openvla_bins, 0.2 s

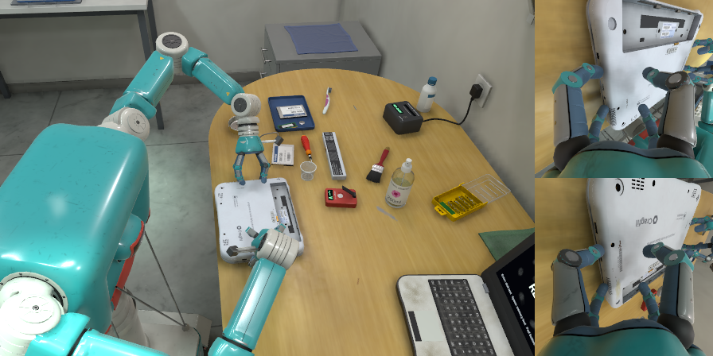R -5 168 1087, -13 11 99, 63 -76 16, 71, tips 0 -42 123, 42 0 123, 0 42 123, -45 0 123. L -44 4 1258, 8 99 9, 80 -1 -60, 71, tips 0 41 123, 44 0 123, 0 -44 123, -41 0 123. Base. Camera 1674, 3 -72 -69

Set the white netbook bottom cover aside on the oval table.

127 126 130 128 128 128 142 128 128 128 128 128 128 128 128 128 128 128 128 129 131 126 128 128 128 119 128 128 128 128 128 128 128 128 128 128 128 128 128 128 128
